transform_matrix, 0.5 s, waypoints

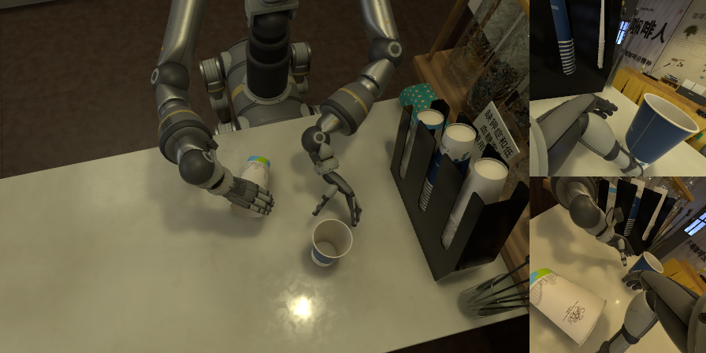R 658 -223 134, -7 3 -100, 44 90 -1, 81, tips 13 -23 96, 18 101 97, 3 101 98, -11 102 95, -24 99 77. L 750 -16 96, 78 -45 -42, -50 -87 0, 81, tips 13 10 103, 18 -89 104, 3 -90 105, -11 -90 102, -24 -88 86. Camera 1062 -299 1156, -40 12 -91, 24 97 2
right matrix: -0.896 0.438 -0.073 0.658 0.437 0.899 0.030 -0.223 0.078 -0.005 -0.997 0.134; gripper: 0.081; thumb: 0.013 -0.023 0.096; index: 0.018 0.101 0.097; middle: 0.003 0.101 0.098; ring: -0.011 0.102 0.095; little: -0.024 0.099 0.077
left matrix: 0.366 -0.500 0.785 0.750 -0.210 -0.866 -0.454 -0.016 0.907 0.002 -0.422 0.096; gripper: 0.081; thumb: 0.013 0.010 0.103; index: 0.018 -0.089 0.104; middle: 0.003 -0.090 0.105; ring: -0.011 -0.090 0.102; little: -0.024 -0.088 0.086

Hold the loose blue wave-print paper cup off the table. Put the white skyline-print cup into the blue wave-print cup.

right matrix: -0.897 0.437 -0.071 0.659 0.436 0.900 0.030 -0.224 0.077 -0.004 -0.997 0.134; thumb: 0.012 -0.022 0.096; index: 0.018 0.100 0.098; middle: 0.003 0.102 0.099
left matrix: 0.363 -0.501 0.786 0.750 -0.210 -0.866 -0.455 -0.017 0.908 0.001 -0.419 0.096
